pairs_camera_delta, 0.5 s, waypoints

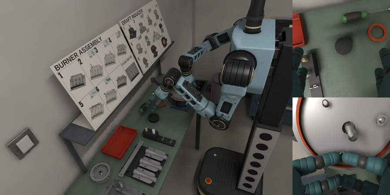R 268 -47 1281, 18 73 66, -75 -33 58, 1, tips 19 -8 109, 19 9 109, -19 6 107, -19 -5 108. L 62 18 1082, -26 51 82, 65 -54 54, 112, tips 19 66 131, 19 -66 131, -19 -66 131, -19 66 132. Base. Camera 876, -13 -78 -62

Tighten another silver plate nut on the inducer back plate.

R: position x=+6 y=+15 z=-18 rotation rx=+9.7 ry=+56.7 rz=+45.0 grip=-1 thumb thumb_x=+0 thumb_y=+8 thumb_z=-6 index index_x=+0 index_y=-12 index_z=-9 middle middle_x=+0 middle_y=-9 middle_z=-7 ring ring_x=+0 ring_y=+9 ring_z=-8 | L: position x=+0 y=+0 z=+0 thumb thumb_x=+0 thumb_y=+0 thumb_z=+0 index index_x=+0 index_y=+0 index_z=+0 middle middle_x=+0 middle_y=+0 middle_z=+0 ring ring_x=+0 ring_y=+0 ring_z=+0
